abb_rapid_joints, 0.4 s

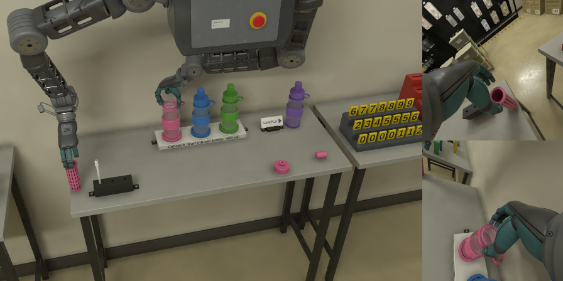R joints 20 11 -77 87 6 -46 27, 326 138 188, 2 2 -100, 59 81 3, 59, tips 13 3 124, 24 77 125, 6 78 125, -11 43 55. L joints 5 76 -69 88 -100 64 13, 111 531 145, 0 1 -100, 100 2 0, 59, tips 15 -10 124, 24 -84 126, 6 -84 125, -10 -40 66. Torso joints 738. Base. Camera -1210 346 1213, 76 -19 -62, -23 -97 1
T_ROB_R: MoveAbsJ [20.3,11.4,-77.0,87.1,5.8,-45.8,26.8], vmax, fine, tool0;
T_ROB_R: g_MoveTo 58.9;
T_ROB_R: Set_thumb [13.4,3.4,124.2];
T_ROB_R: Set_index [23.7,76.8,125.3];
T_ROB_R: Set_middle [6.4,77.9,125.3];
T_ROB_R: Set_ring [-10.6,43.2,55.4];
T_ROB_L: MoveAbsJ [5.2,75.5,-68.8,87.7,-100.2,64.4,13.4], vmax, fine, tool0;
T_ROB_L: g_MoveTo 59.3;
T_ROB_L: Set_thumb [15.2,-9.6,124.4];
T_ROB_L: Set_index [23.7,-84.1,125.6];
T_ROB_L: Set_middle [6.2,-83.6,125.1];
T_ROB_L: Set_ring [-10.1,-40.1,65.8];
Set_torso [738.5];
Set_base [0.0,0.0,0.0];

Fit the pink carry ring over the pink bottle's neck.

T_ROB_R: MoveAbsJ [19.6,10.6,-76.9,84.7,4.7,-44.2,27.2], vmax, fine, tool0;
T_ROB_R: g_MoveTo 58.5;
T_ROB_R: Set_thumb [13.7,2.2,124.2];
T_ROB_R: Set_index [24.1,77.6,125.1];
T_ROB_R: Set_middle [6.4,78.7,125.0];
T_ROB_L: MoveAbsJ [5.4,70.6,-69.1,81.3,-101.1,63.8,11.5], vmax, fine, tool0;
T_ROB_L: g_MoveTo 49.1;
T_ROB_L: Set_thumb [15.3,-14.7,124.4];
T_ROB_L: Set_index [23.7,-78.1,125.7];
T_ROB_L: Set_middle [6.1,-77.3,125.1];
T_ROB_L: Set_ring [-10.1,-40.1,65.1];
